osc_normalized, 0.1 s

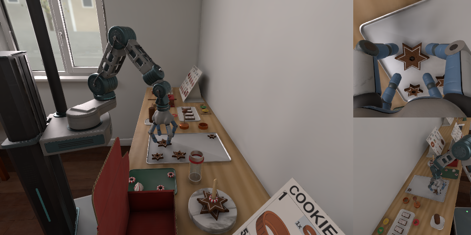R 428 -92 47, 2 0 -100, 18 -98 1, 78, tips 0 -49 157, 48 0 158, 0 48 158, -49 0 158. Base. Camera 190 -887 540, 33 85 -42, 94 -35 2

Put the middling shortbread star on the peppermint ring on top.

[0.000, 0.000, 0.000, 0.000, 0.000, 0.000, 0.03, 0.000, 0.000, 0.000, 0.000, 0.000, 0.000, 0.000, 0.000, 0.000, 0.000, 0.000, 0.000, 0.000, 0.000, 0.000]
